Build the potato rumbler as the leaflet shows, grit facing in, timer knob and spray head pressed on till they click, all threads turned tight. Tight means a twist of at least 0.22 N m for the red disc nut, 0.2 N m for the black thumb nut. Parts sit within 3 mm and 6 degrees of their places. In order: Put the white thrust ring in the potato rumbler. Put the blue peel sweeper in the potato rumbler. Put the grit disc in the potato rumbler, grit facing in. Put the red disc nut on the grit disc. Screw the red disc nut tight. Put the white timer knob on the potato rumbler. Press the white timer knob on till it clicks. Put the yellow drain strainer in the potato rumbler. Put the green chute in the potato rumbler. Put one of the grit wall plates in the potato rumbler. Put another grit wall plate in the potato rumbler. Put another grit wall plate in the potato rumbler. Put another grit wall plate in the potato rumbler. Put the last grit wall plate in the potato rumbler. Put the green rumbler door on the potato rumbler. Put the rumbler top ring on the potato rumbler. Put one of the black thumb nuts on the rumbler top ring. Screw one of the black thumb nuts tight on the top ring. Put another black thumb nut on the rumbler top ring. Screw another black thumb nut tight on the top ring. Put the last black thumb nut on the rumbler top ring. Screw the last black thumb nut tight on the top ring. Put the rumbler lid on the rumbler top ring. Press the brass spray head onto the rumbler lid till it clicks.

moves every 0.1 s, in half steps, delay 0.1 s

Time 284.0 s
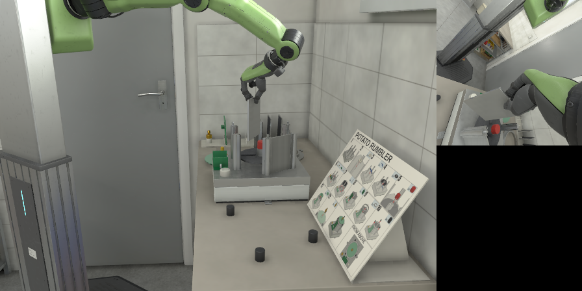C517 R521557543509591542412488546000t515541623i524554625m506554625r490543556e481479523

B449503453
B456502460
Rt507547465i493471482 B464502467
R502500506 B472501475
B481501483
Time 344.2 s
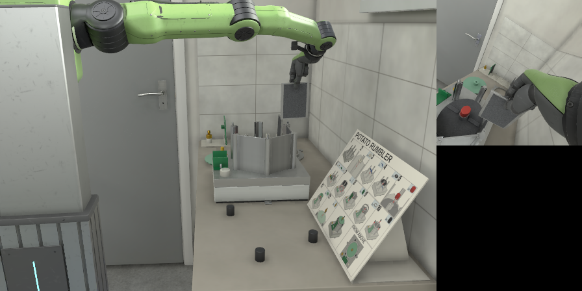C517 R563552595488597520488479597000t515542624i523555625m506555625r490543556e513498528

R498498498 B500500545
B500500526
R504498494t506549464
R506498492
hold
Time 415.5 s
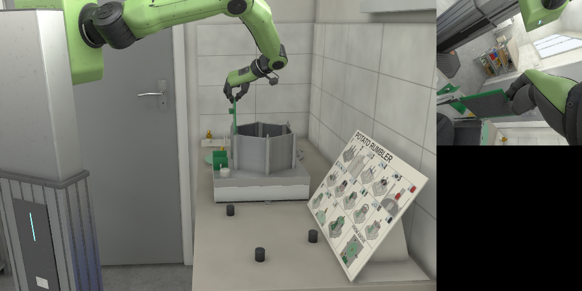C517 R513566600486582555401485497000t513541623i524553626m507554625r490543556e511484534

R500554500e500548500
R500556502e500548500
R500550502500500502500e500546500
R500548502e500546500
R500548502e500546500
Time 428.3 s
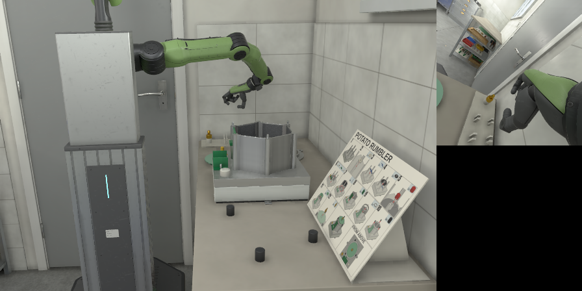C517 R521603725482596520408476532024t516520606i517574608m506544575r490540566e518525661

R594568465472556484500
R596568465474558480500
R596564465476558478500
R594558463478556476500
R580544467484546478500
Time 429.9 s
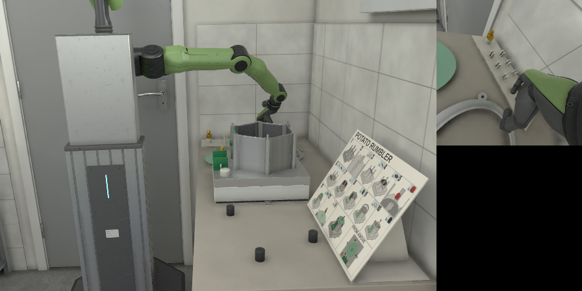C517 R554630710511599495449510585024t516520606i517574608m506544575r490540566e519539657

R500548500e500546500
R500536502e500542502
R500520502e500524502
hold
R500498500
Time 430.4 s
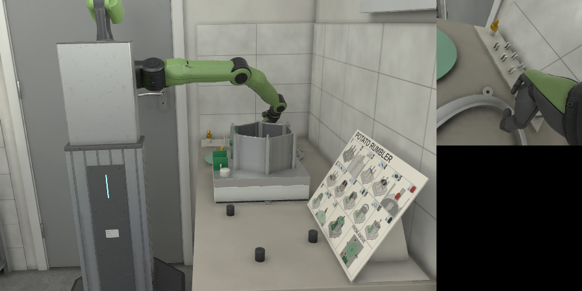C517 R555640711511599495448510585024t516520606i517574608m506544575r490540566e519548657

hold
hold
R512496502500510500500
R520490504500516500500
R516490504500514500500
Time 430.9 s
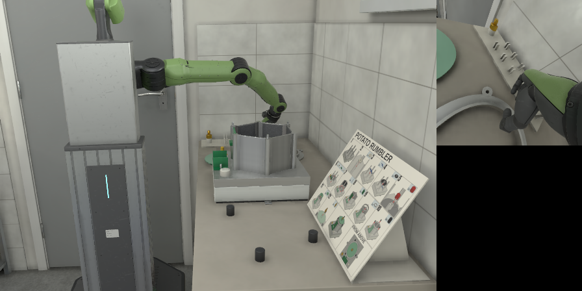C517 R555639711511599494451510586024t516520606i517574608m506544575r490540566e519548657

hold
hold
hold
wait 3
R500504500
R500518500e500518500
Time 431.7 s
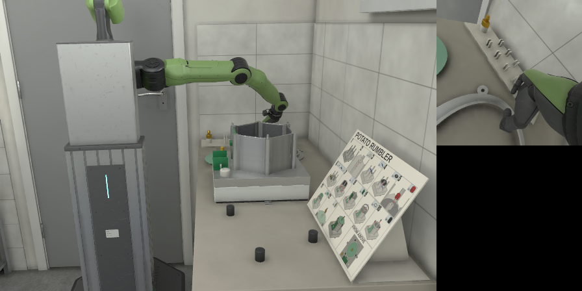C517 R557638711511599494456510589024t516520606i517574608m506544575r490540566e519548657

R500534500e500534500
R502546500e500544500
R502548500e500546500
R500540500e500542500
R500524502e500526500
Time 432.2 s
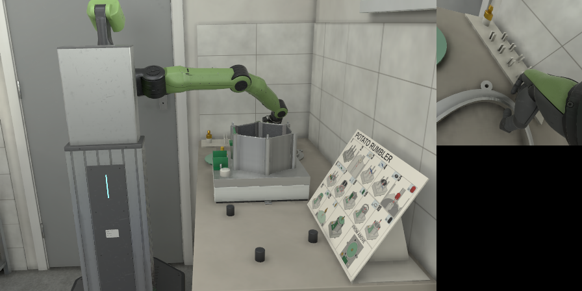C517 R558648711511599494456511589024t516520606i517574608m506544575r490540566e519558657

Re500508500
hold
hold
Ri499502501
hold
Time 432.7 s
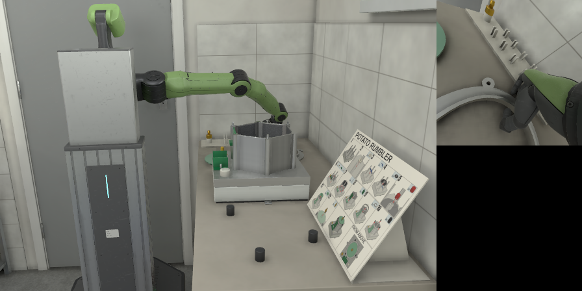C517 R558650711511599494456510589023t516520606i517573607m506544575r490540566e519560657

Rt500504501i500496501
hold
Rt501504500i501495500
Rt501503499i501495500
Ri501495500
Rt500502500i500496501
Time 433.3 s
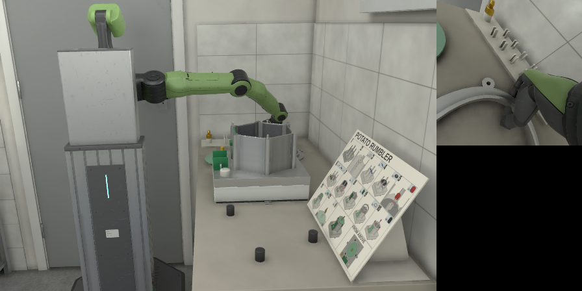C517 R558650711511599494456510589014t517526606i518566607m506544575r490540566e519560657

Rt500502501i500496501
Rt500503500i500500501
Rt500504500i500501500
R500502498t500501500i500499500
Rt501511495i502487494m500500498r500500498
Rt503522488i505477486m500500497r500500497
Rt504530481i507471478m500500497r500500497
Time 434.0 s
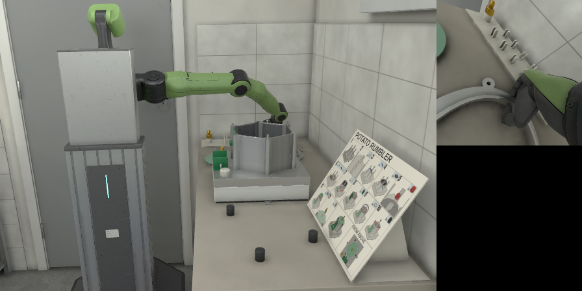C517 R557650711511599494456510589010t517529606i518564608m506544574r490540565e519560657

Rm500500497r500500497
Rt504531480i507470478m500500497r500500497
Rm500500497r500500497
Ri507469477m500500497r500500497
hold
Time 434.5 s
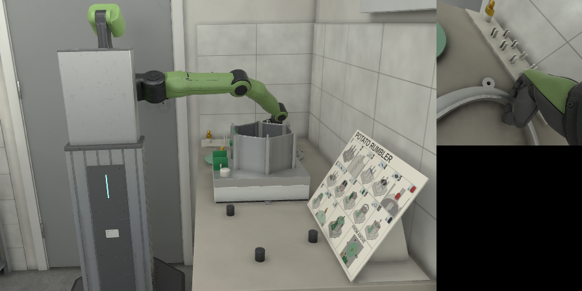C517 R558650711511599494456510589009t518530607i518565608m506544569r490540561e519560657

Rm500500497r500501497
R500498500
R500488500498502504500m500500497r500501498
R502476502496502508500
R502462502494502510500m500501498r500501499
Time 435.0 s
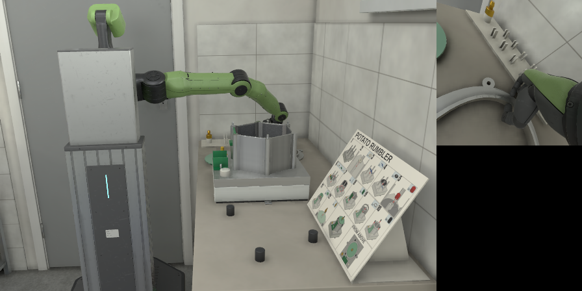C517 R558649711508599493456510589009t518531607i518565608m506544565r490542557e519559658

R502454502494500510500
R502452502492500510500
R502456502494502508500t503530477m500501499r499501499
R500466502494502506500
R498476500
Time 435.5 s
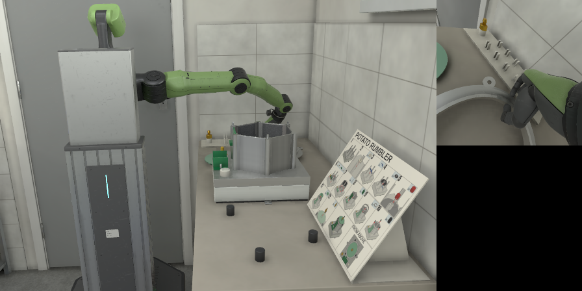C517 R558639711500599489456509589010t519530608i518565607m506545563r490543556e518558660

Re498496506
Re498502504
Re498510504
Re498508506
R498496500
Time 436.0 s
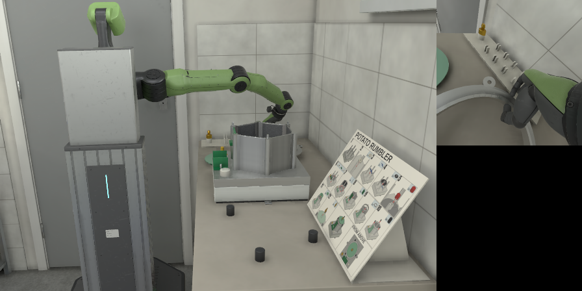C517 R558637711498599489456510589010t519530608i518565607m506545563r489543556e518556661

R498494500496500498500
R498492500
R500484500
R500474500e500480502
R500458500e500464502
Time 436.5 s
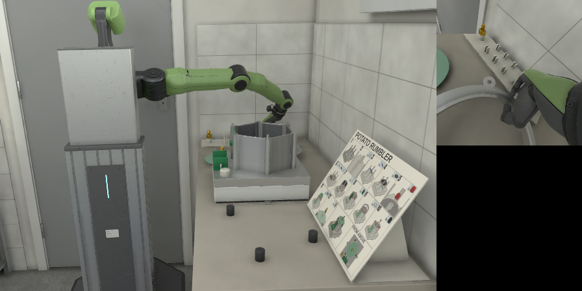C517 R558635711499599488456510589010t519530608i518565607m506545563r489543556e518553661

R498448500e500456502
R498438500e498450504
R498438500e498452504
R498442500t501530476i507469479e500452504
R496450498e500454502
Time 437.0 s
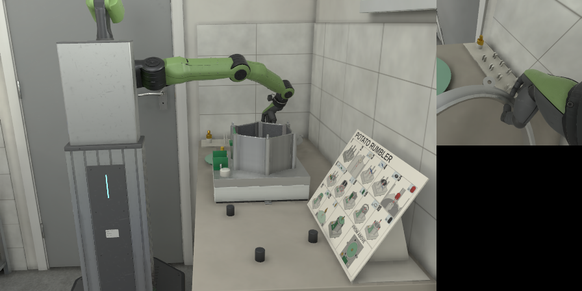C517 R558621711498599488456510589010t519530608i518565607m506545563r489543556e518541661

R496450498e500454502
R496452498e500454500
R498448500e500454502
R498450500e500454502
R498448500e500454502
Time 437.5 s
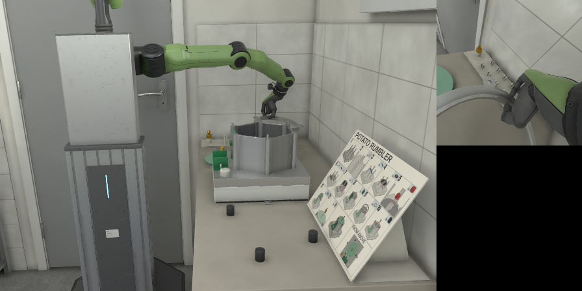C517 R558610711498599488456510589010t519531608i517565607m506545563r489543556e518531661

R496450498e500454502
R496454498e500454500
R496466498e500460498
R498480500e500480498
hold
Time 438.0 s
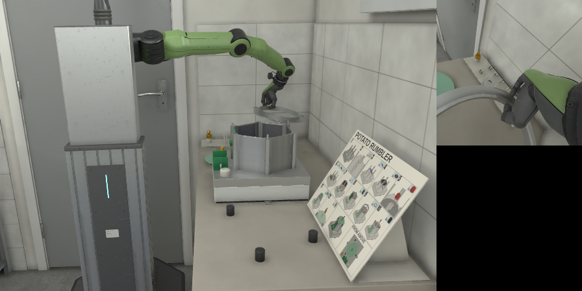C517 R557598711498599488456510589010t519531608i517566607m506545563r489543556e518518661

hold
hold
hold
R498494502
R498482512498496496500
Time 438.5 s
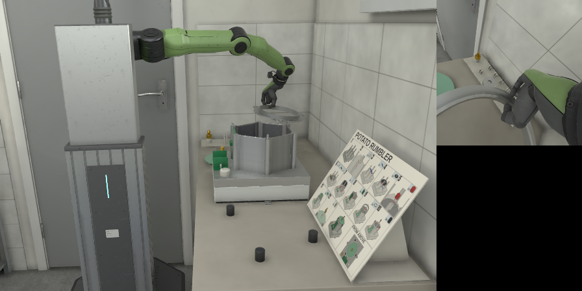C517 R558598711498599488456510589009t519531608i517566607m506545563r489543556e518518661

R496468526498490496500
R491450542498486494500
R485438554496482492500
R483432560496480490500
R479432560496480490500
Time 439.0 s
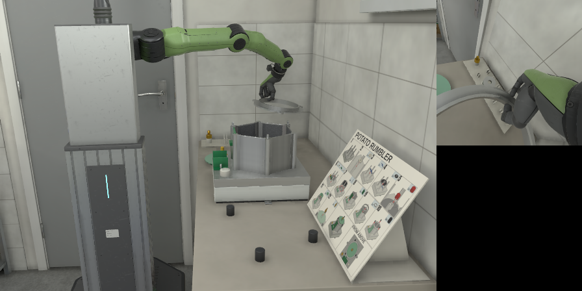C517 R556588721504599488447513584009t519531608i517566607m506545563r489543556e515513670

R475434558498482492500
R473436554498482492500
R477446542498484494500
R480458532498488494500
R488478516
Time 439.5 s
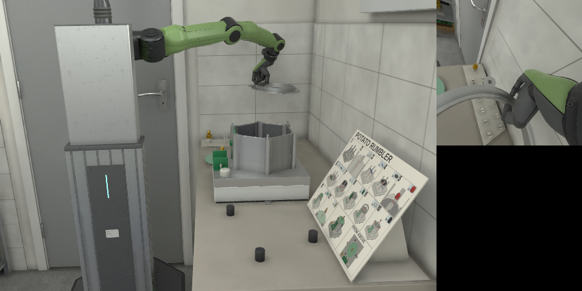C517 R550573734512599488435517574009t519531608i517566608m506545563r489543556e509507679

hold
hold
R500496500498500498500
hold
B498500499
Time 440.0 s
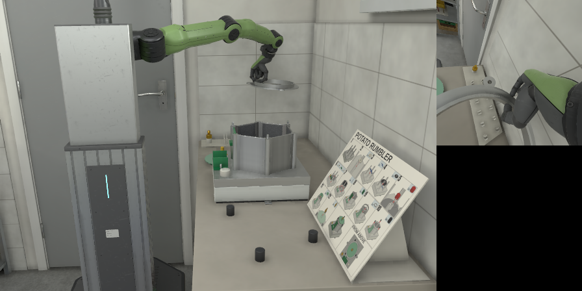C517 R550572735512599488434517573009t519531608i517566608m506545563r489543556e509507680

B491500497
B481500493
Rt501529475 B471500489
B462501485
B454501482
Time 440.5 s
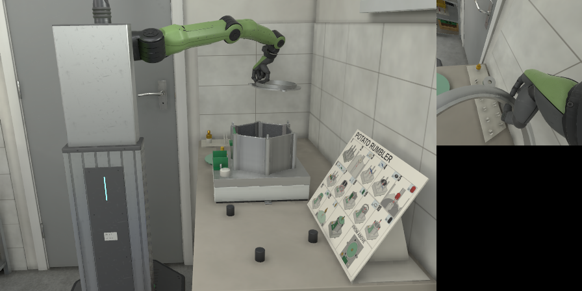C517 R553572724512598488436517575009t519531608i517566608m506545563r489543556e512507666

B446501480
B440501479
R500496498 B434501476
B431502474
B429502472
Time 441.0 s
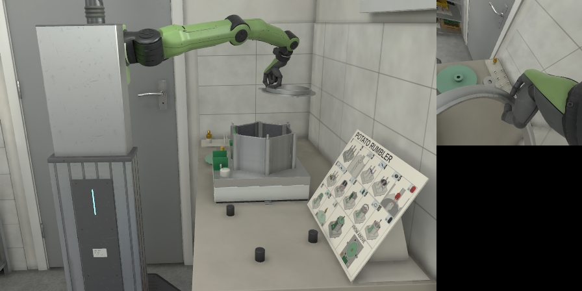C517 R562572680511599487442517579009t518532607i517566608m506545563r489543556e517507624

B429502473
B429502475
B431502475
B435501476
B440501478
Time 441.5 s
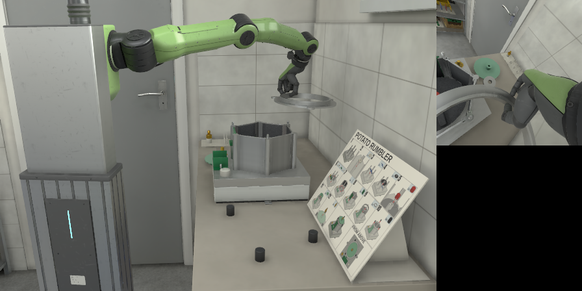C517 R569572626510599486450517585009t519532607i517566608m506545563r489543556e518507576

B446501480
B454501482
R498498506 B462501486
B472501489
B481500494
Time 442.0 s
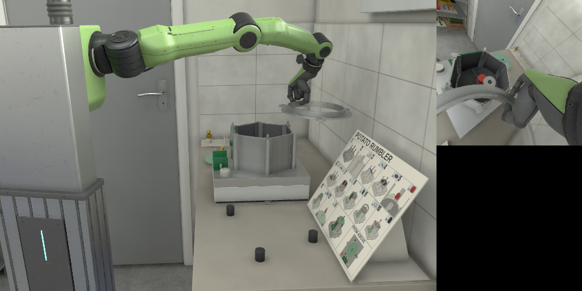C517 R570572589509599486456517588009t519532607i517566608m506545563r489543556e517507545

hold
hold
hold
hold
hold
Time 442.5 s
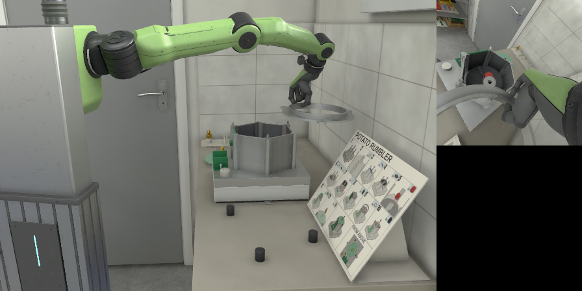C517 R570572587509599485456517588009t518532607i517566608m506545563r489543556e516507544

hold
hold
hold
R488502516498498498500
R476506532498496498500e494492514
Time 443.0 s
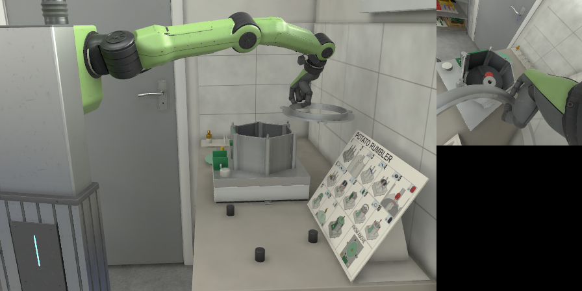C517 R570572586509599485456517588009t519532607i517566608m506545563r489543556e516506543

R461514555496494498500e490494524
R449522567496494498500t500528475i507467479e486496530
R441518575496492498500e486480532
R435520569496492498500e484480530
R431520565496492498500e482478530
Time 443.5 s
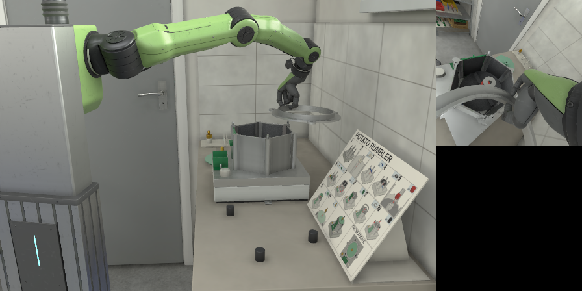C517 R560576599510598485452518586009t517532607i517567608m506545563r489543555e514502549

R427518563498492496500
R427518559498492496500
R425518555498494494500
R429516547498494494500e480480528
R435512539498494496500e480484524
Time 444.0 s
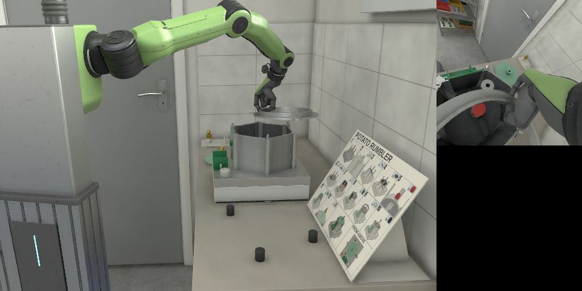C517 R541582615513598484446520582009t515533607i518567608m506545563r489543556e509496557

R452508527498496496500
R468502520498496496500
R474504514
R474506512498498498500
R480502512500498498500
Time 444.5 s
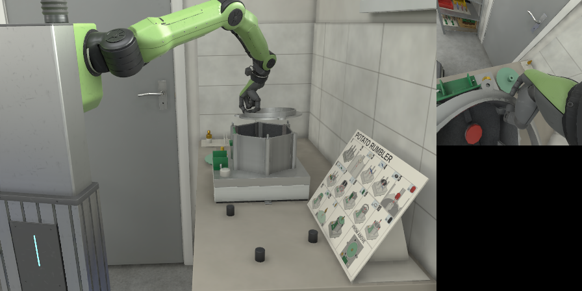C517 R529585622516597484444522580009t515533607i518567609m506545563r489543555e505491562

R486500510
R492500506
R498500504498500498500
hold
hold
hold
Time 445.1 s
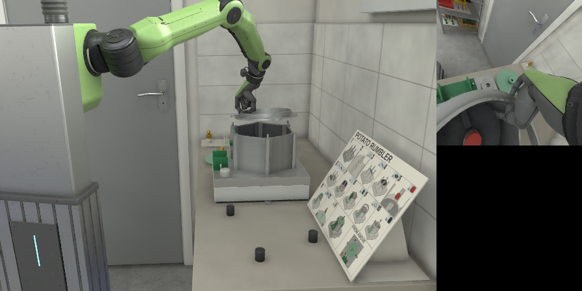C517 R526585623517597485443522579009t515533607i518567609m506545563r489543555e504490563

hold
R500488504500502498500
R502480506502504500500t505527476i507466477e500496496
R502480506502506500500e502500490
R502492504502508500500e504506490
R502494504504508500500e506502488
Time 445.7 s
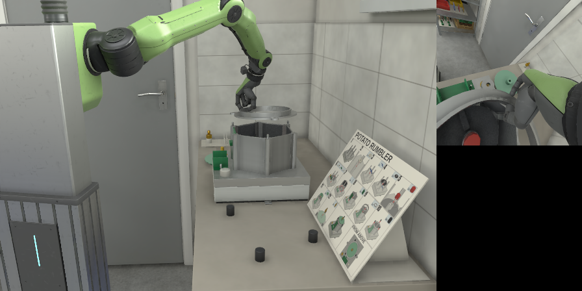C517 R527582623515598487445519581009t516533607i518567608m506545563r489543555e505489561

R500496502504510500500
R500494502504510500500e506502488
R500494502504508500500
R498498502504508500500
R500494504504508500500e504504488
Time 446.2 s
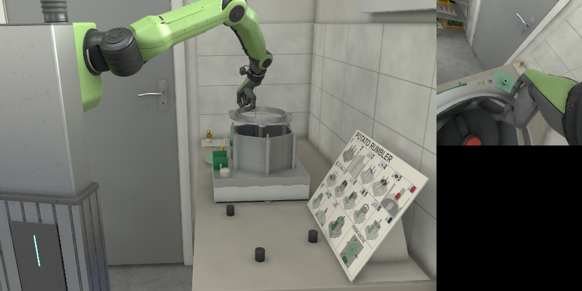C517 R527582623513599492452514587009t518532607i517567608m506545563r489543555e507488557

R498496502502508502500
R498498502500506502500
hold
hold
R500498502
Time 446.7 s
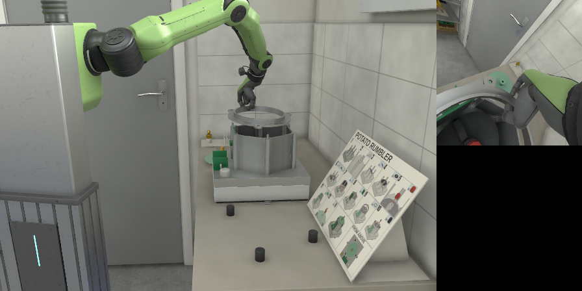C517 R526581624510599494456510589009t518532607i517567608m506545563r489543555e508488554

hold
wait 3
R500498502496498496500
R500500502496496496500e496504508
R498502502496492496500
R498506502496492494500
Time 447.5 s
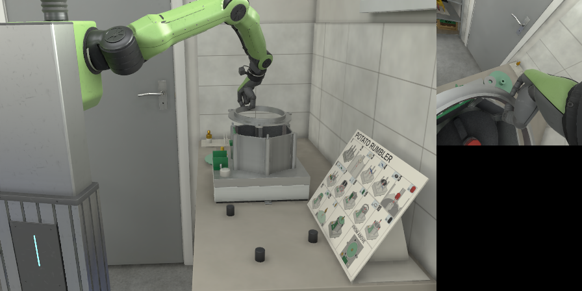C517 R527581623512599494455511588009t518532607i517567608m506545563r489543555e508488555

R500502504494490494500e494504514
R498504502494490494500
R498506502494490494500e494510514
R498504502496490494500
R498506502494492496500
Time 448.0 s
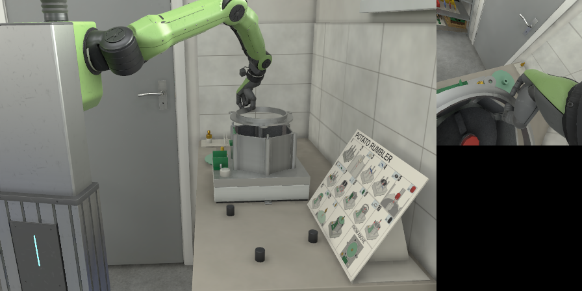C517 R527583623516598492447515583009t518532607i517567608m506545563r489543555e507489558

R500500502496494496500
R500500502496496496500
hold
hold
hold
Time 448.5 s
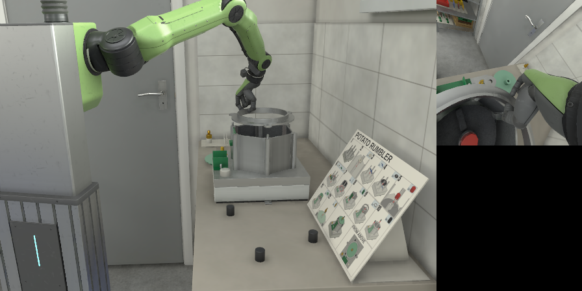C517 R527584623518598492444517581009t518532607i517567608m506545563r489543555e506489559

R498508502e498514500
R498524502e498526502
R500538504e498536504
R502540504498500498500e498542504
R500528506e498536500
R500510504e498520502
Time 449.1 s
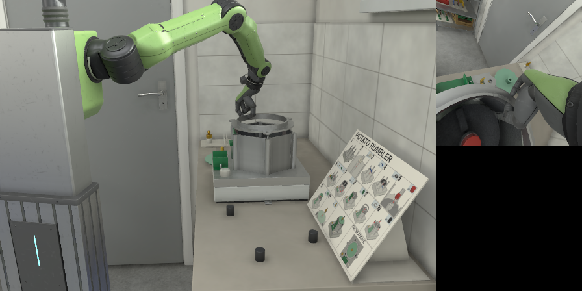C517 R527591623518598492444517581009t518532607i517567608m506545563r489543556e506497559

Re498506502
hold
hold
hold
hold
R498506504e498510502
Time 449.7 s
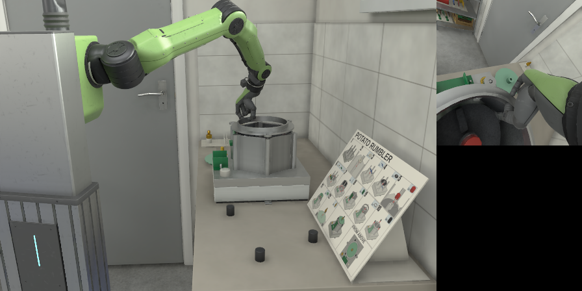C517 R527592623518598492444517581009t518532607i517567608m506545563r489543555e506497559

R498510504e498516504
R500510504e498514504
Re498508504
hold
R498498502
